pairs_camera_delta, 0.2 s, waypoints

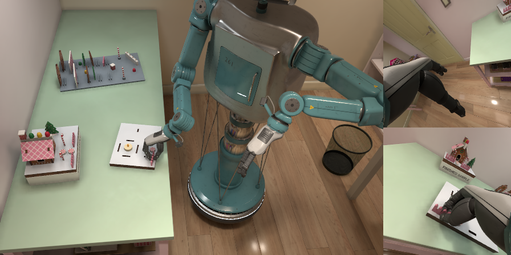R -163 124 1412, -13 81 57, -99 -16 0, 3, tips 15 37 124, 21 55 125, 4 55 125. L 194 107 1075, -6 68 73, 69 -51 52, 96, tips 15 12 123, 21 -106 124, 4 -106 125. Base. Camera 1162, 6 -68 -73

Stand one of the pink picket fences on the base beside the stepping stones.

R: position x=+0 y=+1 z=+1 rotation rx=+0.0 ry=+0.1 rz=+0.0 grip=+4 thumb thumb_x=+0 thumb_y=-2 thumb_z=+0 index index_x=+0 index_y=+3 index_z=+0 middle middle_x=+0 middle_y=+3 middle_z=+0 | L: position x=+0 y=+0 z=+0 | base forward=+0 left=+0 turn_left=+0.0
